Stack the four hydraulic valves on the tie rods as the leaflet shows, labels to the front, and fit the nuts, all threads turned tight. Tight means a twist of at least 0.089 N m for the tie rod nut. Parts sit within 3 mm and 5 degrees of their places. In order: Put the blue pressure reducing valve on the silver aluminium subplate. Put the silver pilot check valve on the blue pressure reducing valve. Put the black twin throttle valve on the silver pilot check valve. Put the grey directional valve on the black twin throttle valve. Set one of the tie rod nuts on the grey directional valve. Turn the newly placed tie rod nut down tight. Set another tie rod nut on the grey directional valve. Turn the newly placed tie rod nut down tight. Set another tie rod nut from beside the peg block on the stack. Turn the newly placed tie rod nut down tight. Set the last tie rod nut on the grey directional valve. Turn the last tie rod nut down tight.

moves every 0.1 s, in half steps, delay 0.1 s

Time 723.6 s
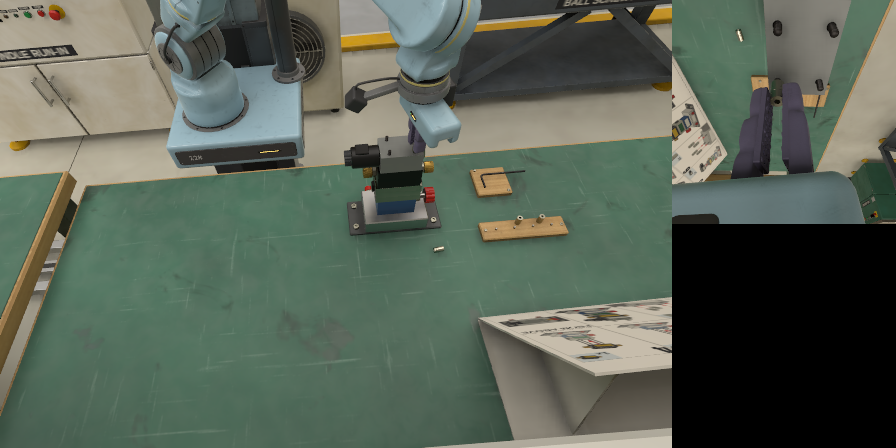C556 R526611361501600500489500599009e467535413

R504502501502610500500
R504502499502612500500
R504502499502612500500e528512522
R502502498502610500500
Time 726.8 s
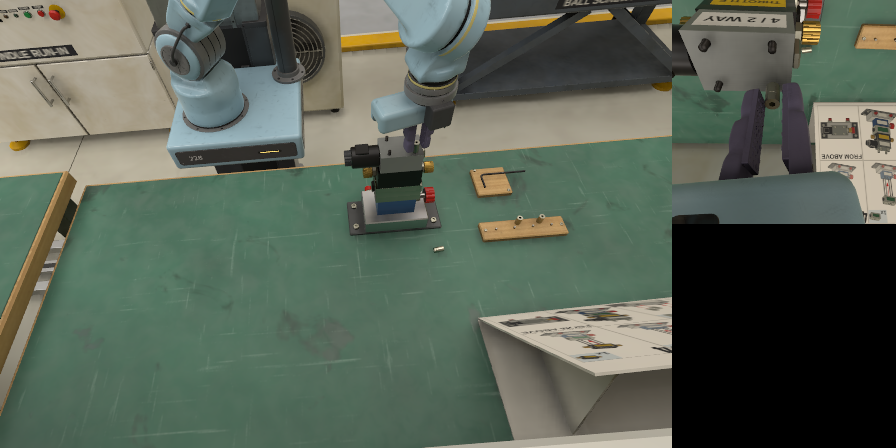C556 R528611361500600500586500551015e473537418

R495500505500390500500
R493500503498390500500
R491500502498390500500e479492485
R494500501500392500500e483494486
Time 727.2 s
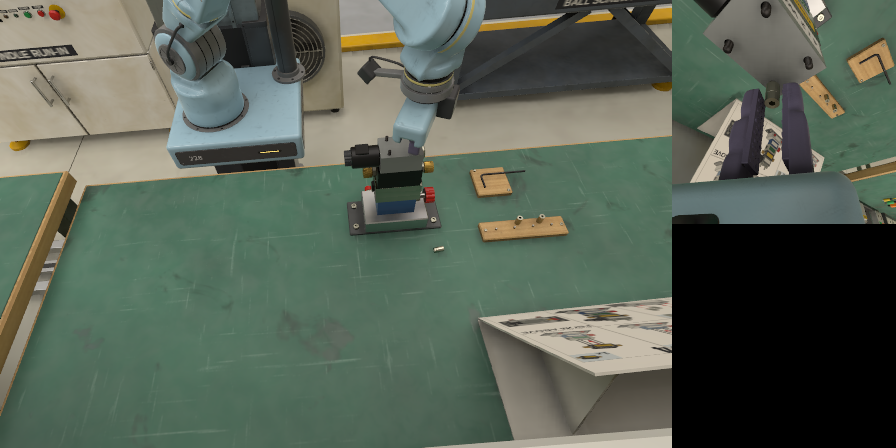C556 R526611362500600500518500598015e468535414

R494500499500394500500
R493500496498394500500
R493500496498392500500
R495500495500392500500
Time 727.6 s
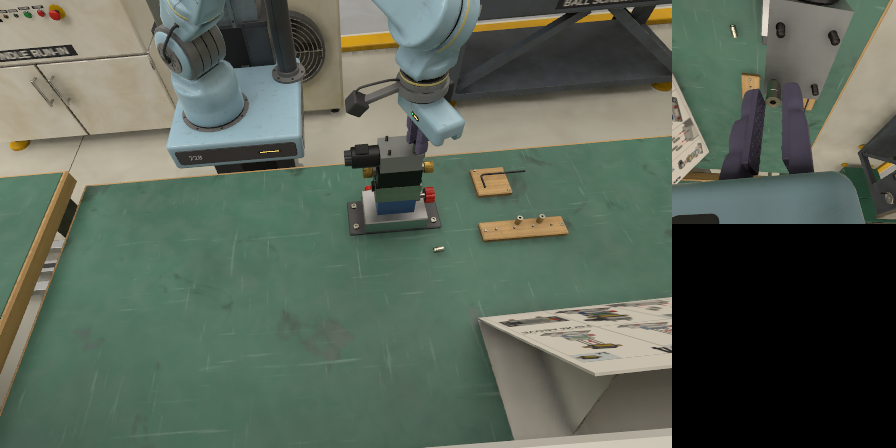C556 R525611361500600500441500581015e463534409

R497500495500410500485
R501500496500452500500
R504500499
hold
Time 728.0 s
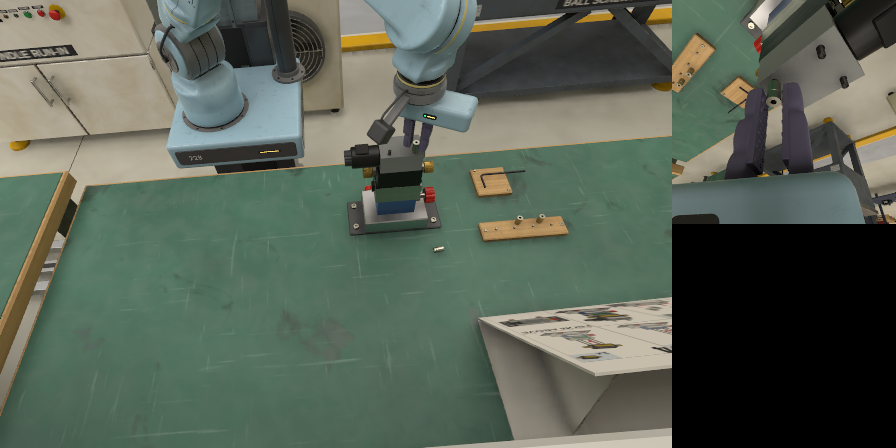C556 R525611360500600500409500540010e462535406

hold
hold
R500500500
hold
hold
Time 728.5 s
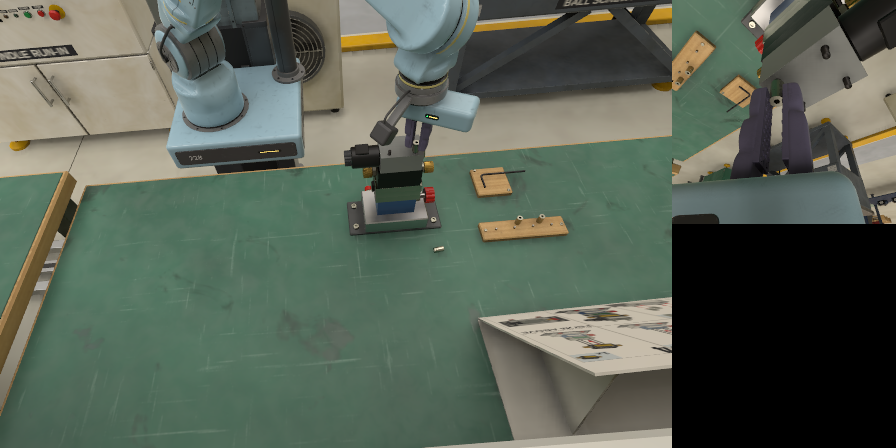C556 R525611360500600500409500541009e462535406

R502500502500546500500
R503500503500590500500
R503500503502604500500e521500525
R503500503502606498500
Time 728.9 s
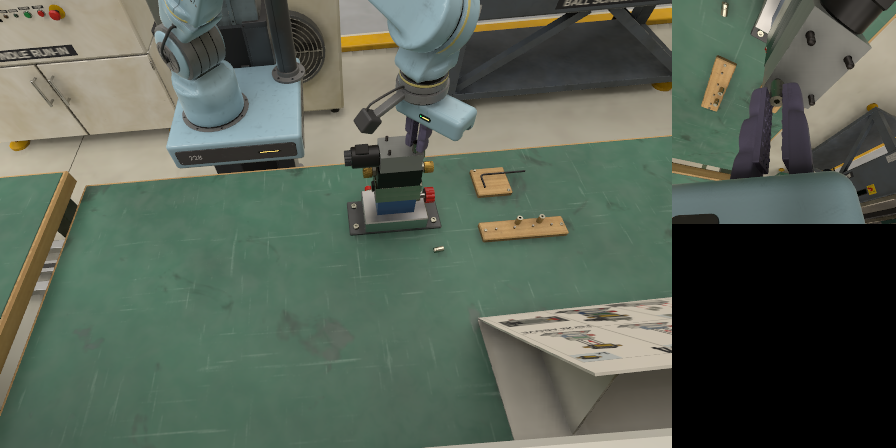C556 R525611361500600500443500582009e464535409

R503500503500606500500
R504500501500606500500
R504500501502610500500
R504500499502610500500
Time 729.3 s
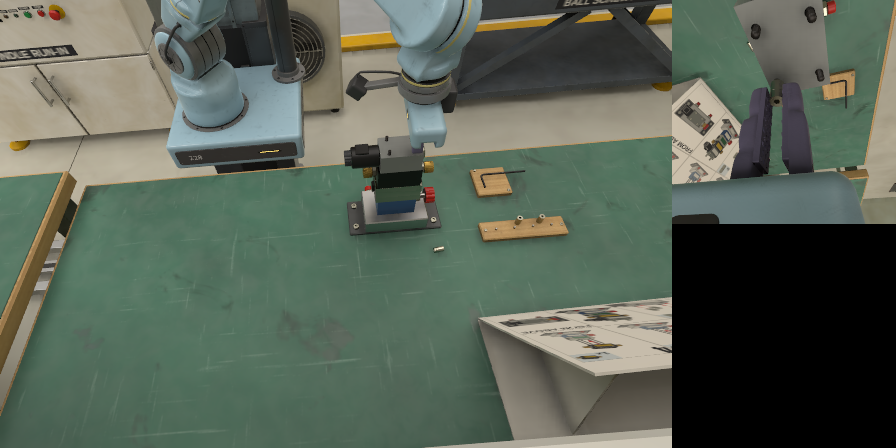C556 R526611361500600500521500598009e468535414

R504502499502610500500e526510522
R504502499502610500500
R502502498502610500500
R502502498502612500500
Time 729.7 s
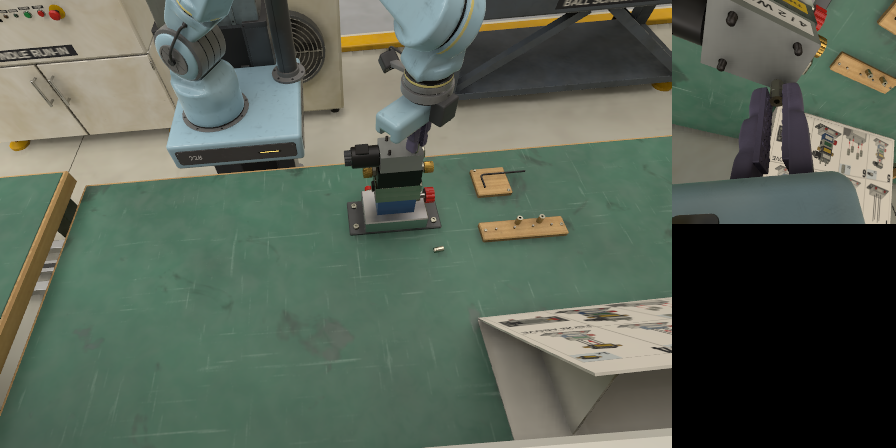C556 R527611360500600499592500540009e474537418

R501502496502612500500
R501502496502614498500e530516523
R500502498502616498500
R498502498502618500500
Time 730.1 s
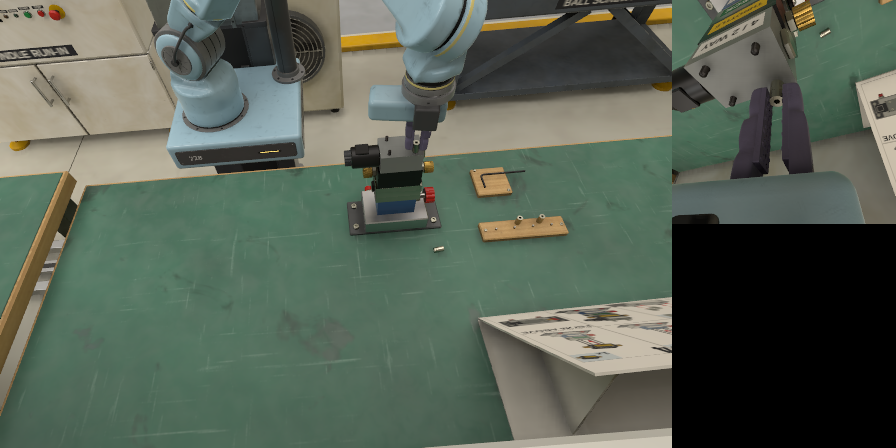C556 R527611359500600499589500455009e480540423

R498502498502616500500
R498504498502616498500
R496504499502616498500e534524524
R496504499502616500500
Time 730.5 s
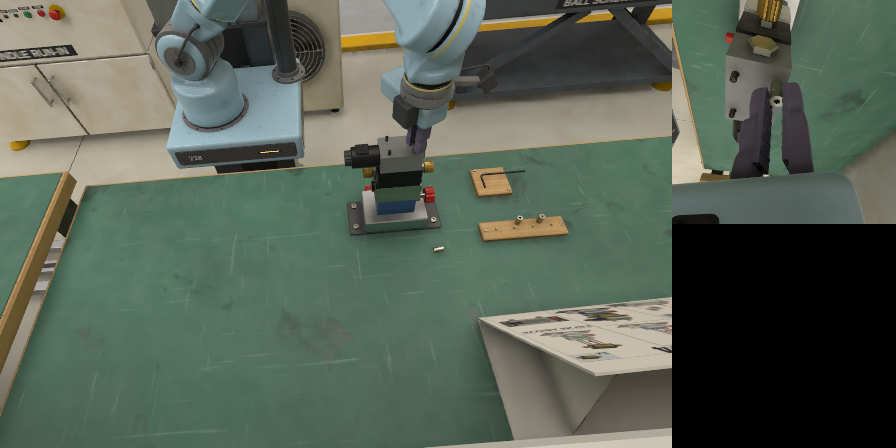C556 R526611359500600500532500405009e486545428

R496504501502618500500
R496504501500618500500
R498504502500608500500
R496504499500564500500
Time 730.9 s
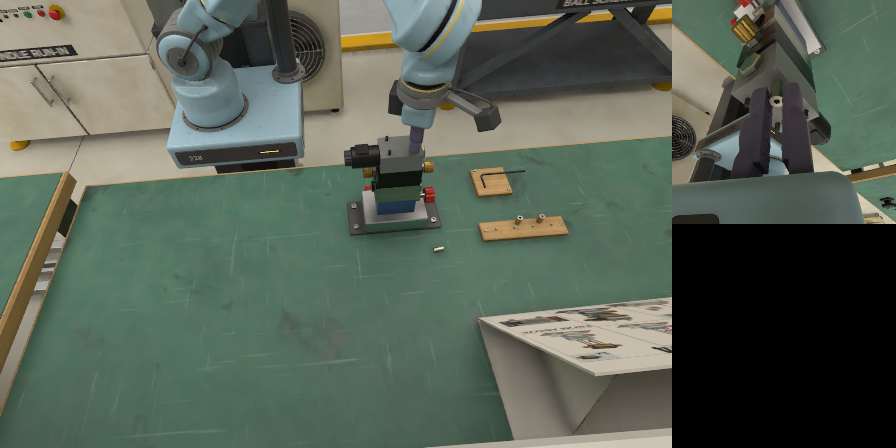C556 R525611359500600500448500415009e493551433

R499504496500508500510
R501504494500448500506
R504504493500402500500e474476478
R505500497498384500500e469472475
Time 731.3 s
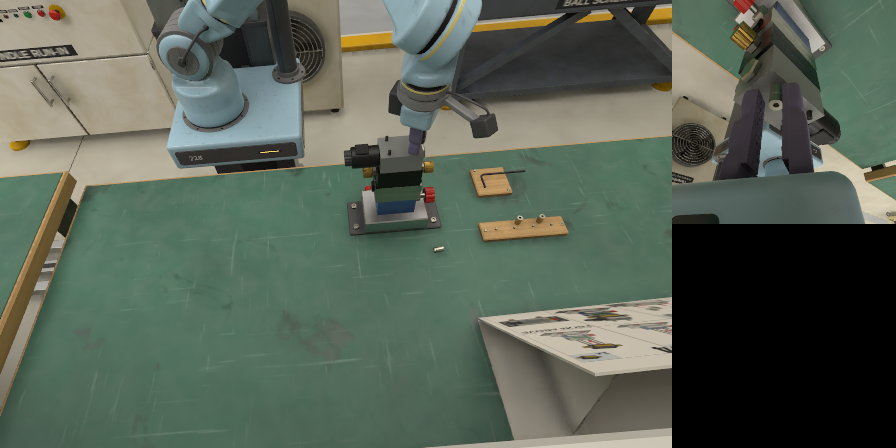C556 R526612358500600500476500403015e491549431

R508498500498382500500
R508498502500380500500
R506498501500382500500
R507498506498384500500
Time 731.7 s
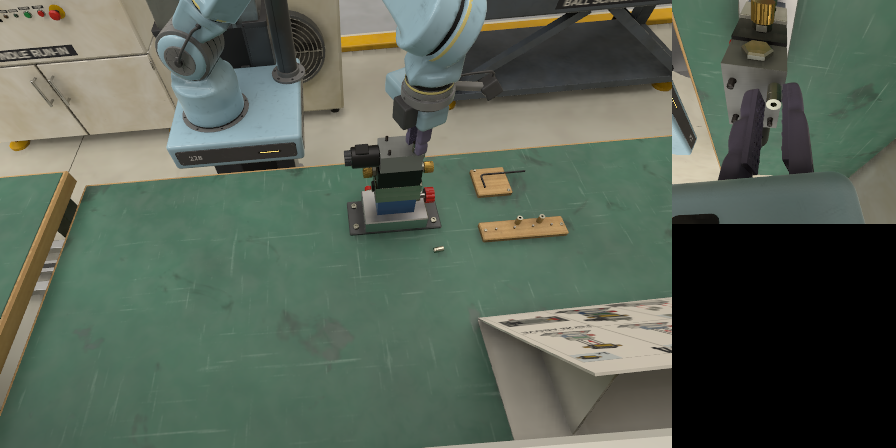C556 R527611358500600500561500421015e483543425

R505498507498384500500e475482482
R503500507500382500500
R501502506500382502500
R500500508498382500500
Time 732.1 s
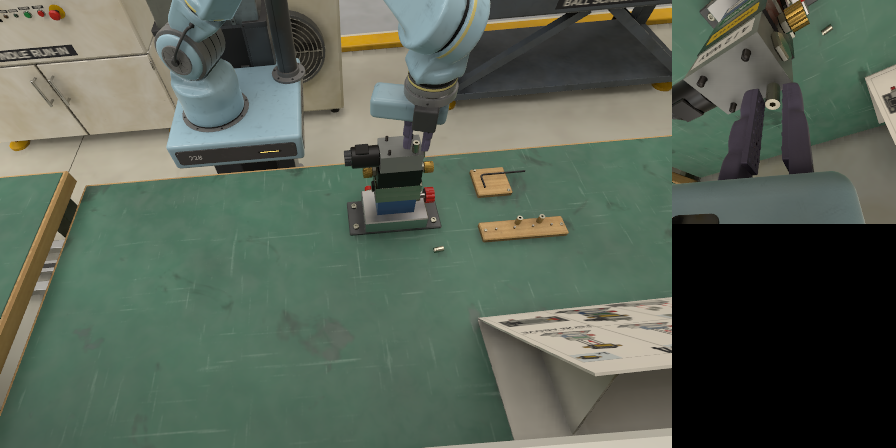C556 R528612360500600500600500498015e477540420

R498498510498384500500
R496498507498386500500
R497500505500388500500e479490485
R495500505500386500500
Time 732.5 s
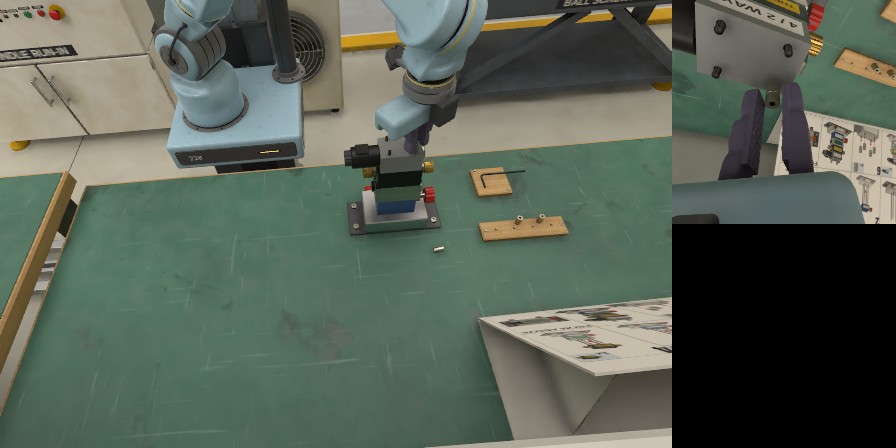C556 R527611361500600500566500575015e472537416

R493500503498388500500
R492500500498390500500
R492498500498394500500
R494500499498394500500
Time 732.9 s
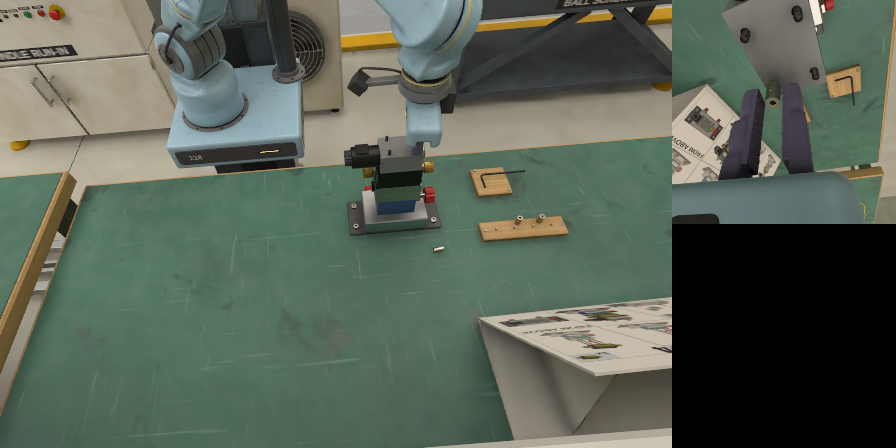C556 R526611362500600500488500599015e466535412

R492500498498394500500
R495500497500392502500e485500484
R495500495500394500500
R497500495500410500485
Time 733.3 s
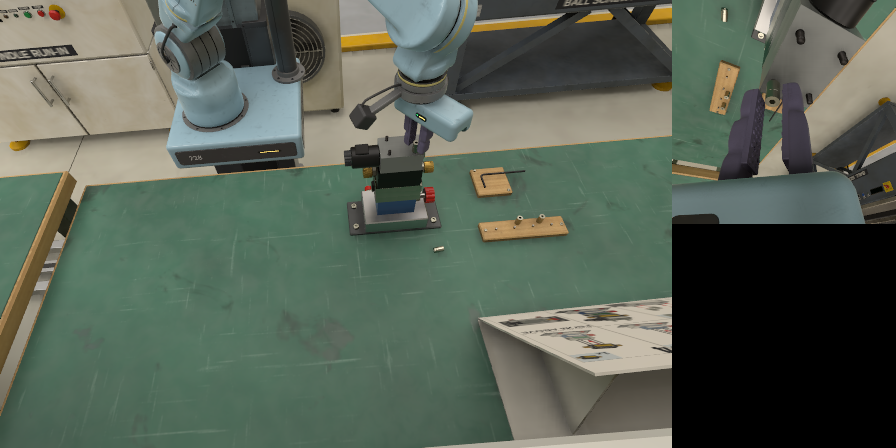C556 R525611361500600500420500560015e462535408

R499500494500452500500
R505500497500486500500
hold
hold
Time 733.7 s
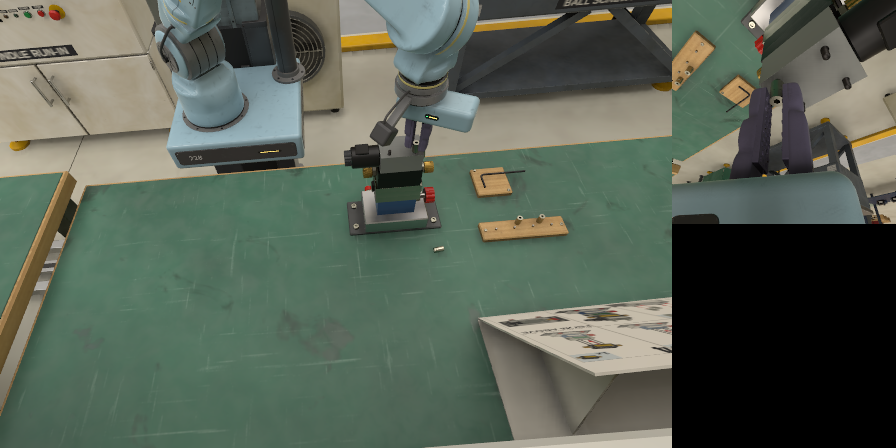C556 R525611360500600500409500541009e462535406

hold
hold
R502502502500546500500
R503502505500590500500
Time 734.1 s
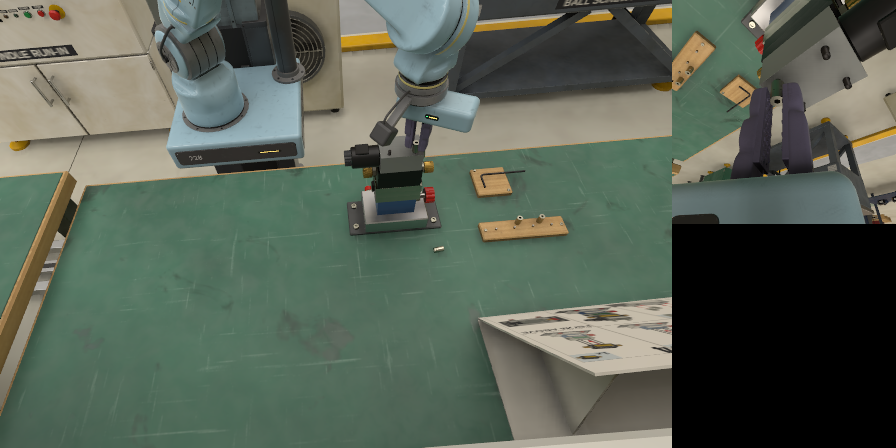C556 R525611360500600500415500552009e462535407

R503502505500606500500
R505502503502608500500
R505502503502608500500e524504524
R506502501500606500500
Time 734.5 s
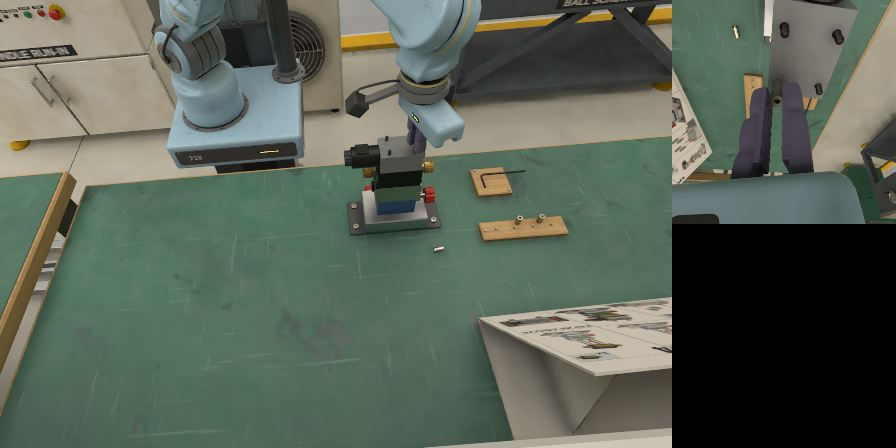C556 R526611361500600500490500599009e466535411

R506502501500608500500
R506502499502610500500
R504502499502612498500
R504502499502612498500
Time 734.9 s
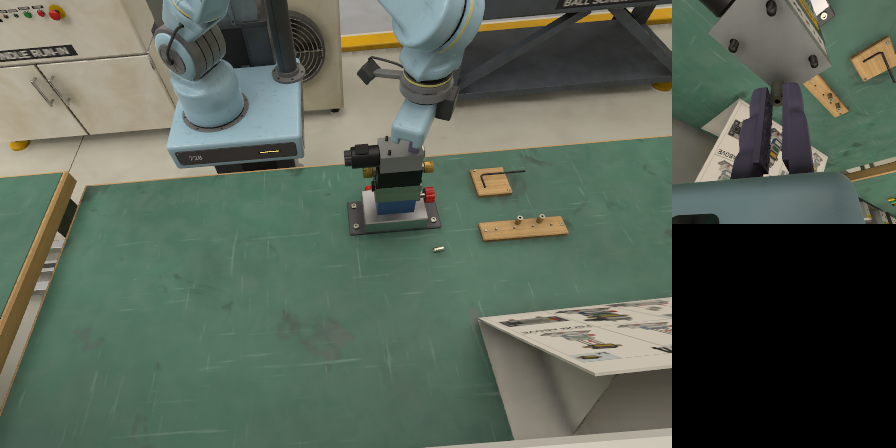C556 R527611361501600500567500574009e470536416

R505502497502612500500e530512523
R503502497502610500500
R503502497502612500500
R501504496502616500500
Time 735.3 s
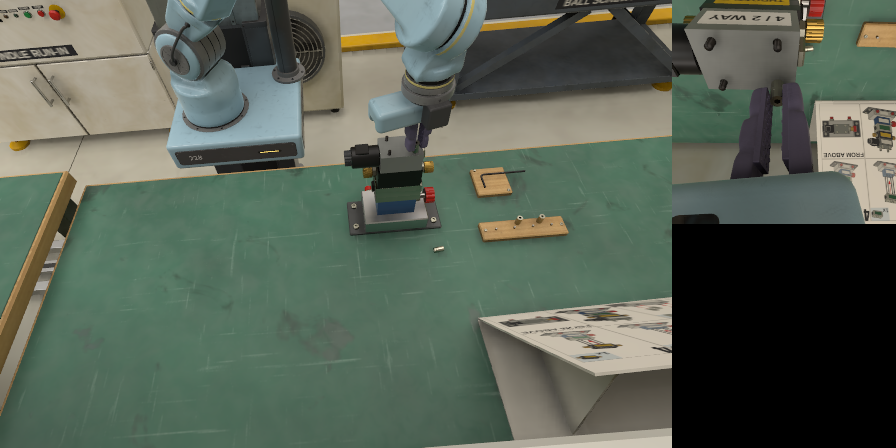C556 R527611360500600500600500498009e476539420

R501504496502616500500
R499504496502616500500e531520525
R498504498502618500500
R497504497502620500500
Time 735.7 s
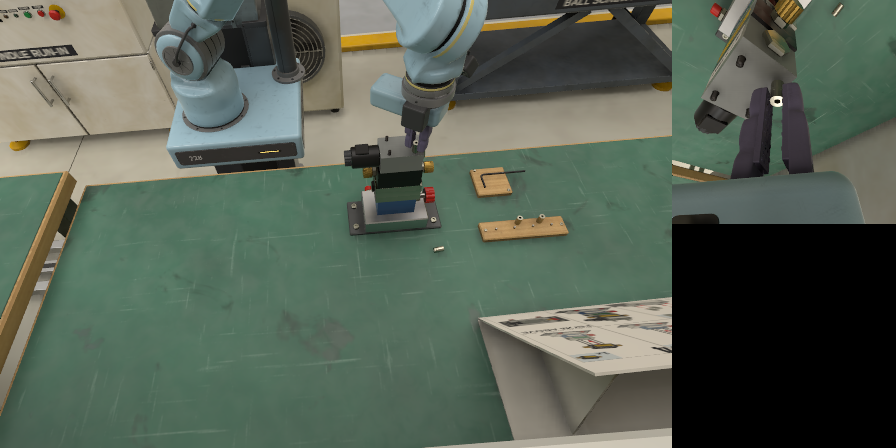C556 R527611359500600500561500421009e482542425

R497504497500620498500
R496504499500618500500e535526528
R496504499502618500500
R496506501502618500500
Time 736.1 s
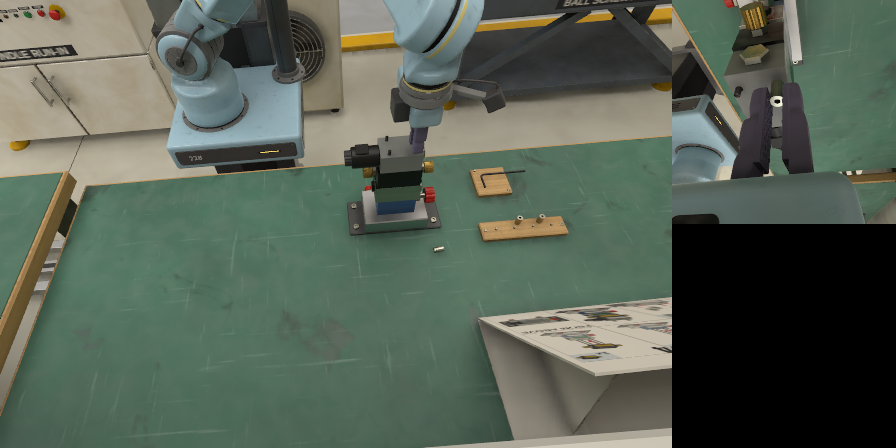C556 R526611359500600500487500401009e490548430

R496506501500606500500
R496504499500562500500
R497504495500510500510
R499504494500448500506e490490490
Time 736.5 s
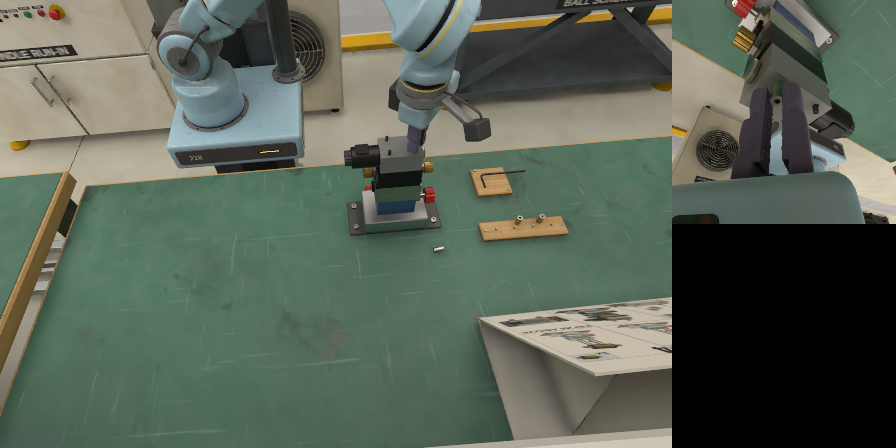C556 R525611359500600500448500414011e493551433

R504504493498402500500
R507500497498386500500
R508498502498382500500
R508498502500382500500
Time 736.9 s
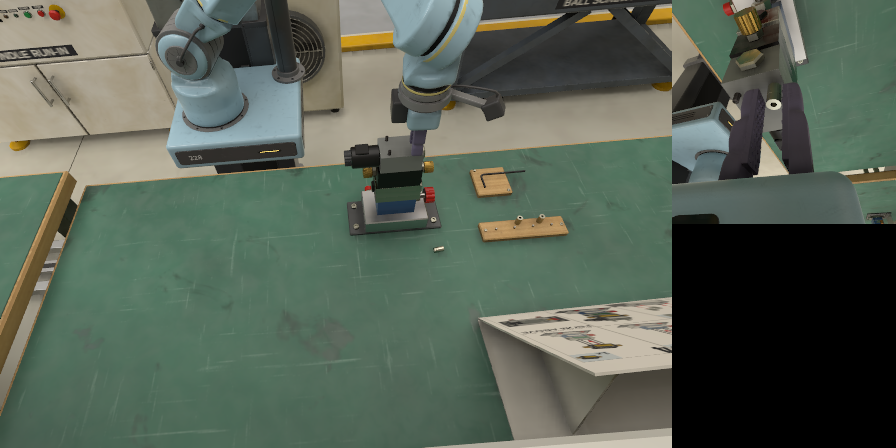C556 R527612358500600500532500405015e487545428

R507498504500382500500
R505500503498384500500
R505500507498384500500
R503498507500382500500e475486482
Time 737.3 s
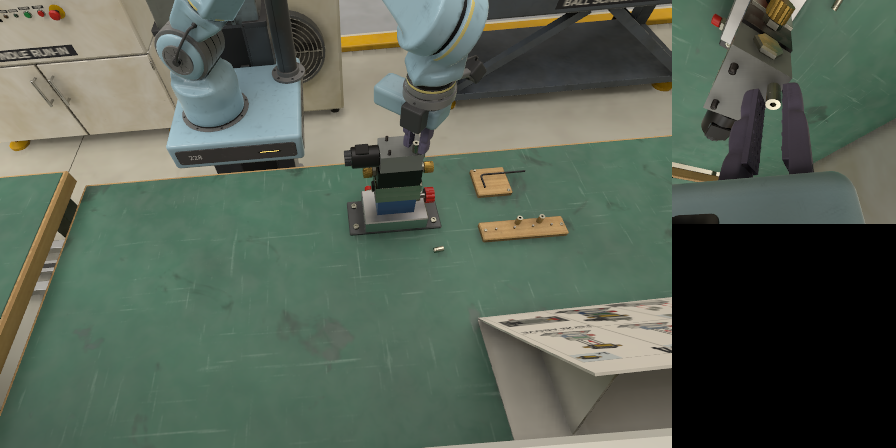C556 R528612359500600500589500455015e480541422

R503498507500384500500
R500500508498384500500
R496500507498382500500
R496498507498386502500
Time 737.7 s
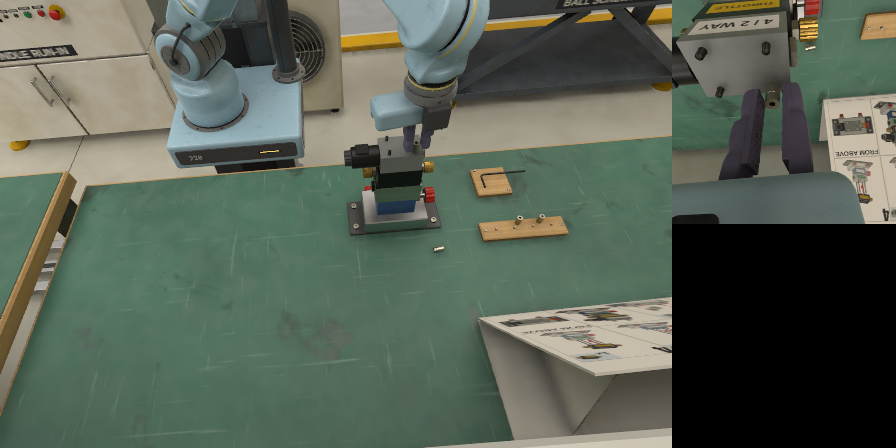C556 R528611361500600500591499541015e474538418

R497500505498388502500
R495500505498388500500
R493500503500388500500e477492485
R493500503500390500500
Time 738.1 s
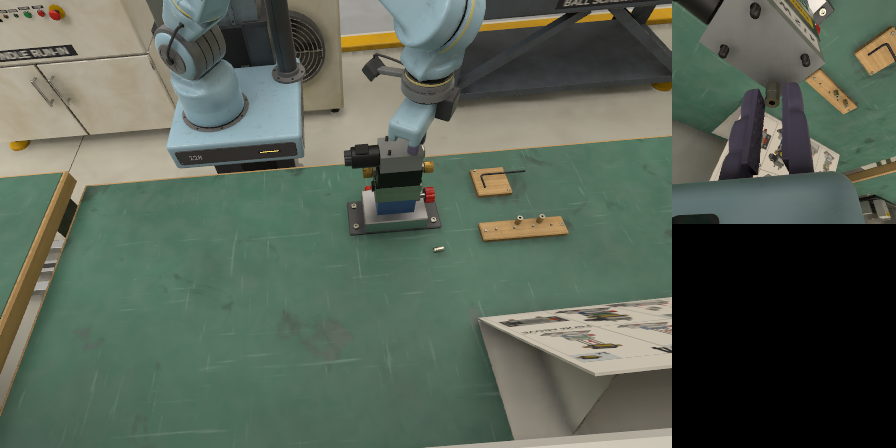C556 R527612361500600500529500596015e469536414

R494500501498392500500
R490498498498394500500
R492500498500394500500
R495502497500394500500
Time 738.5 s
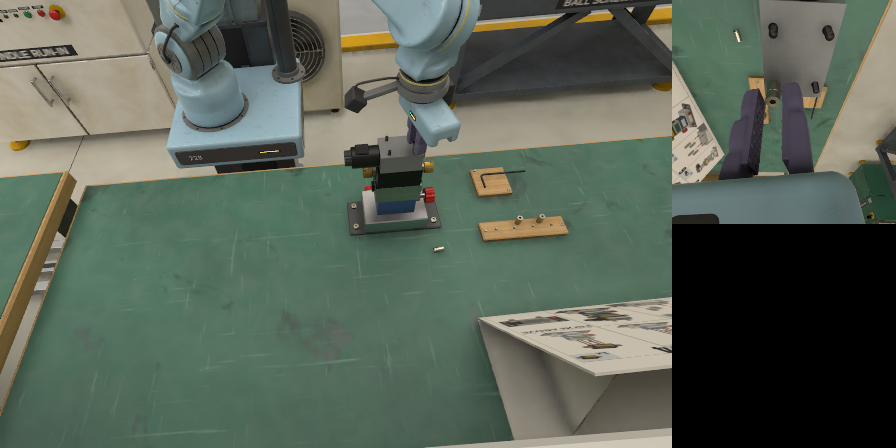C556 R525611361500600500449500586015e464535410

R495500495500394500500
R497500495498408500485e488502487
R501500496498450500500
R504500499
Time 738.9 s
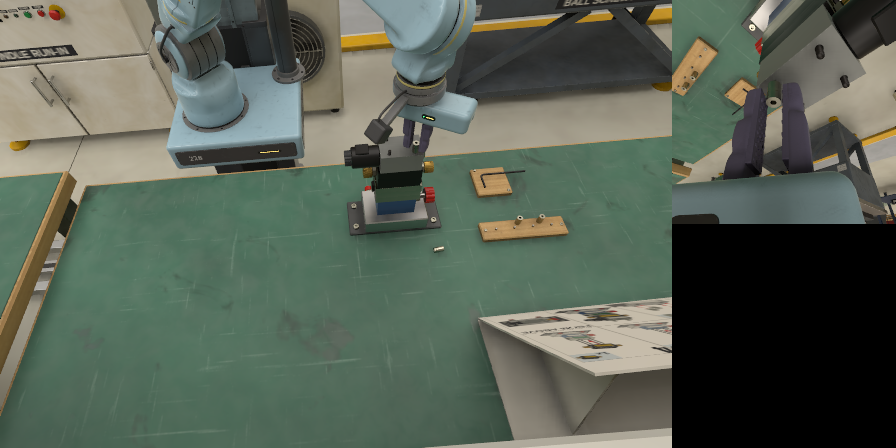C556 R525612360500600499409500540010e461535407

R502500500502500500500
hold
hold
hold
hold
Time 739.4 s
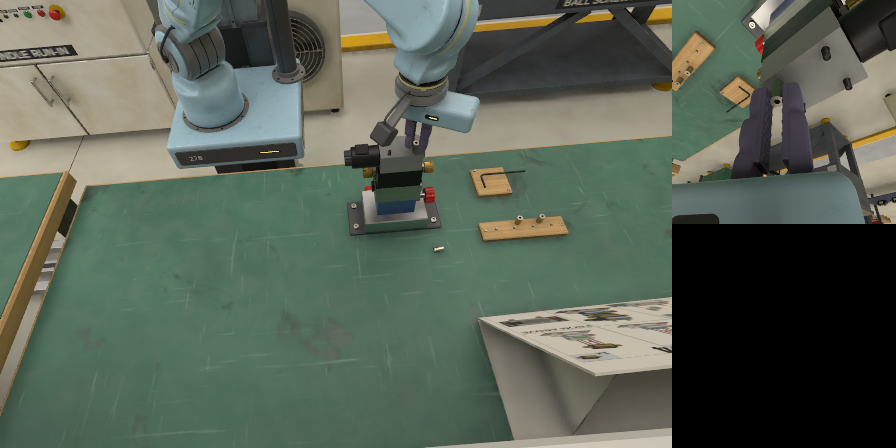C556 R525612360500600500409500541009e462535406

R502500502500546500500
R503500505500590500500
R503500503502606500500
R503500503502608500500
